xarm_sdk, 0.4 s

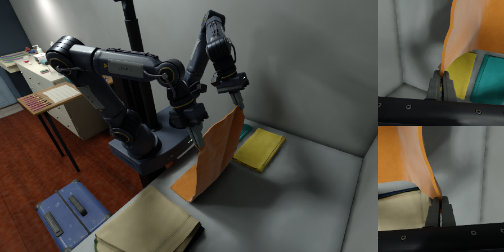R 434 -176 1194, 38 0 -92, 92 -1 38, 3. L 433 80 1196, 38 9 -92, -92 0 -39, 3. Base. Camera 743 -542 1600, -56 59 -58, 76 64 -8
right.set_servo_cartesian([434.2, -175.8, 1194.1, 157.6, 0.0, 89.7])
right.set_gripper_position(21)
left.set_servo_cartesian([433.2, 79.8, 1196.3, -157.2, 4.6, -88.0])
left.set_gripper_position(21)
base.move(0.0, 0.0, 0.0)

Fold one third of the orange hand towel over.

right.set_servo_cartesian([465.4, -175.9, 1157.0, 156.7, -0.1, 89.7])
right.set_gripper_position(0)
left.set_servo_cartesian([465.2, 79.6, 1160.2, -156.5, 4.6, -88.1])
left.set_gripper_position(8)
base.move(0.1, 0.0, 0.0)
